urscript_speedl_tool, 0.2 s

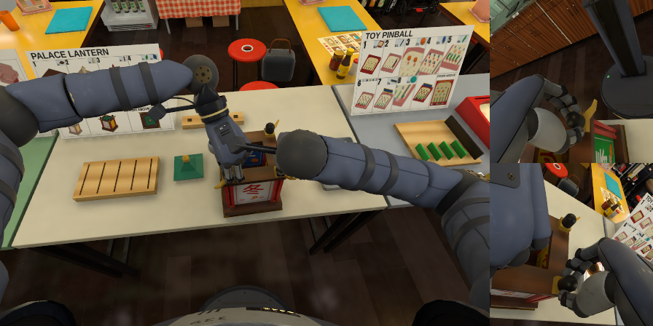R 88 474 309, 0 100 0, 19 0 98, 18, tips 15 29 124, 24 63 125, 6 63 126, -10 43 56, -22 42 51. L -42 474 292, 0 100 0, -54 0 84, 18, tips 15 -30 124, 24 -63 125, 6 -63 125, -10 -43 56, -22 -42 51. Base. Head 0 56. Camera 693, 0 83 56, 100 0 0

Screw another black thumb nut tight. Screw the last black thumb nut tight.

speedl(in_tool([0.000, 0.000, 0.000, -0.01, 0.01, -0.55]), a=5) # right
rq_move(203) # right
set_thumb([0.000, -0.032, 0.006]) # right
set_index([0.000, 0.016, 0.001]) # right
set_middle([0.005, 0.021, 0.006]) # right
set_ring([0.000, 0.000, 0.000]) # right
set_little([0.000, 0.000, 0.000]) # right
speedl(in_tool([-0.001, -0.001, 0.004, 0.01, 0.00, -0.57]), a=5) # left
rq_move(204) # left
set_thumb([-0.001, 0.027, 0.001]) # left
set_index([-0.002, -0.021, 0.001]) # left
set_middle([0.000, -0.016, 0.001]) # left
set_ring([0.000, 0.000, 0.000]) # left
set_little([0.000, 0.000, 0.000]) # left
set_base([0.000, 0.000, 0.00])
set_head([0.00, 0.00])
